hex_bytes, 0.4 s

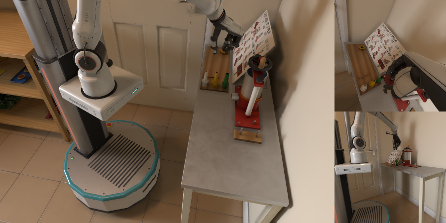R 244 584 976, -6 100 8, 90 2 43, 34, tips 21 39 177, 34 94 178, 9 94 178, -14 57 94, -30 56 85. Base. Camera 1594, -1 71 70, 100 1 0

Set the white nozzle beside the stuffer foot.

9AD78FC3885C88D452C02800800800800800800800800800800800800800800800800800800
